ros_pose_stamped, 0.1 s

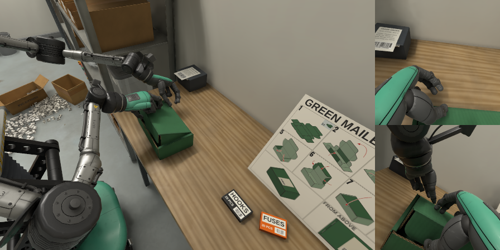R 501 -27 899, 36 11 -93, 93 -1 36, 62, tips 15 8 124, 23 84 125, 6 84 125, -10 40 66, -21 39 59. L 615 -5 881, 5 -68 -73, -93 -29 21, 27, tips 16 -26 124, 24 -68 125, 6 -68 125, -10 -40 66, -21 -39 59. Base. Camera 338 -581 1394, 36 60 -72, 86 -51 1
right_pose: {position: {x: 0.5014, y: -0.0270, z: 0.8986}, orientation: {x: 0.691, y: 0.698, z: 0.169, w: 0.090}}
right_gripper: {position: 0.0616}
right_thumb: {thumb_x: 0.0151, thumb_y: 0.0078, thumb_z: 0.1240}
right_index: {index_x: 0.0233, index_y: 0.0844, index_z: 0.1254}
right_middle: {middle_x: 0.0058, middle_y: 0.0844, middle_z: 0.1254}
right_ring: {ring_x: -0.0101, ring_y: 0.0399, ring_z: 0.0658}
right_little: {little_x: -0.0211, little_y: 0.0393, little_z: 0.0592}
left_pose: {position: {x: 0.6146, y: -0.0054, z: 0.8814}, orientation: {x: 0.770, y: -0.521, z: 0.228, w: 0.290}}
left_gripper: {position: 0.0270}
left_thumb: {thumb_x: 0.0164, thumb_y: -0.0262, thumb_z: 0.1243}
left_index: {index_x: 0.0240, index_y: -0.0678, index_z: 0.1252}
left_middle: {middle_x: 0.0061, middle_y: -0.0684, middle_z: 0.1250}
left_ring: {ring_x: -0.0097, ring_y: -0.0403, ring_z: 0.0658}
left_little: {little_x: -0.0215, little_y: -0.0387, little_z: 0.0593}
base: {forward: 0.0000, left: 0.0000, turn_left: 0.000}

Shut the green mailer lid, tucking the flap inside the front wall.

right_pose: {position: {x: 0.5019, y: -0.0261, z: 0.8959}, orientation: {x: 0.690, y: 0.694, z: 0.181, w: 0.095}}
right_gripper: {position: 0.0456}
right_thumb: {thumb_x: 0.0151, thumb_y: 0.0165, thumb_z: 0.1248}
right_index: {index_x: 0.0236, index_y: 0.0851, index_z: 0.1255}
right_middle: {middle_x: 0.0058, middle_y: 0.0843, middle_z: 0.1255}
right_ring: {ring_x: -0.0102, ring_y: 0.0396, ring_z: 0.0664}
right_little: {little_x: -0.0215, little_y: 0.0393, little_z: 0.0585}
left_pose: {position: {x: 0.6137, y: -0.0048, z: 0.8767}, orientation: {x: 0.770, y: -0.522, z: 0.226, w: 0.288}}
left_gripper: {position: 0.0313}
left_thumb: {thumb_x: 0.0068, thumb_y: -0.0214, thumb_z: 0.1243}
left_index: {index_x: 0.0239, index_y: -0.0674, index_z: 0.1250}
left_ring: {ring_x: -0.0098, ring_y: -0.0402, ring_z: 0.0656}
left_little: {little_x: -0.0213, little_y: -0.0387, little_z: 0.0593}
